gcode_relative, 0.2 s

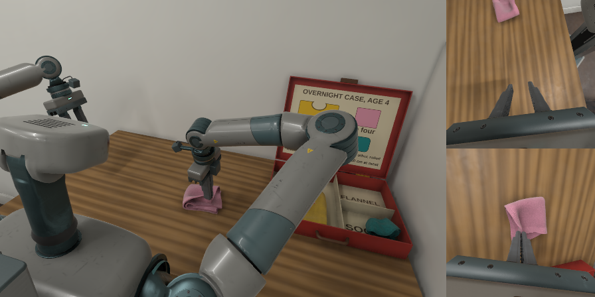R 517 -118 62, 23 -4 -97, 96 -16 24, 3. L 520 344 170, 0 -34 -94, -100 -1 1, 42. Base. Camera -207 -337 651, 85 21 -48, 27 -96 6

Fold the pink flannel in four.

T1 G91 G1 X-0.5 Y-5.2 Z-7.1 A0.0 B0.0 C0.0 S5.3
